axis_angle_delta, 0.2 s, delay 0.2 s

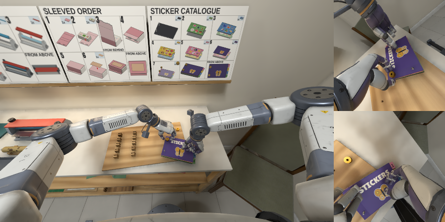R 405 -118 50, -7 56 -82, 11 -82 -57, 13, tips 15 33 124, 24 60 126, 7 61 126, -10 40 66, -21 39 59. L 471 -19 49, -1 -3 -100, 6 100 -3, 25, tips 15 -27 125, 24 -67 125, 7 -67 125, -10 -41 64, -22 -40 58. Base. Head -3 45. Camera 129 -3 622, 70 -3 -71, -4 -100 0

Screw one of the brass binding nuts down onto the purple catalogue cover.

right position: 0.0 0.0 -0.6; rotation: 0.86 0.51 -0.01 0.6; gripper: 2.0; thumb: 0.0 0.0 0.0; index: 0.0 0.5 0.1; middle: 0.1 0.9 0.3; ring: 0.0 0.0 0.0; little: 0.0 0.0 0.0
left position: -0.2 -0.2 -0.1; rotation: -0.01 -0.01 1.00 42.3; thumb: 0.0 0.0 0.0; index: 0.0 0.0 0.0; middle: 0.0 0.0 0.0; ring: 0.0 0.0 0.1; little: 0.1 0.1 0.1
base: 0.0 0.0 0.0
